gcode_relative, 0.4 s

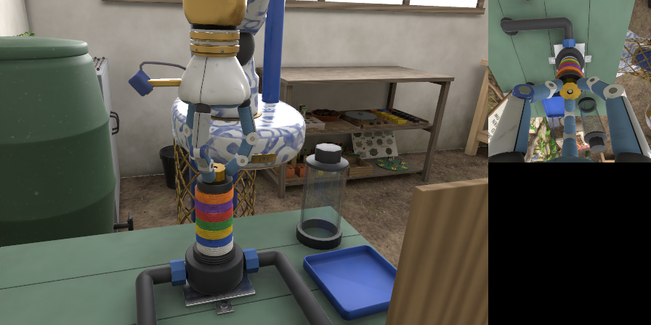R 513 -136 192, 0 -1 -100, -85 53 0, 25, tips 0 -20 146, 19 10 146, -18 11 146. Base. Camera 978 -230 386, -89 26 -37, 27 96 3

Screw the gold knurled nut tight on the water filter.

G91 G1 X0.0 Y0.0 Z0.0 A0.0 B0.0 C0.0 S29.3
M100 (thumb) 0.0 -18.5 7.7
M100 (index) 21.9 11.6 11.7
M100 (middle) -21.3 13.2 11.7
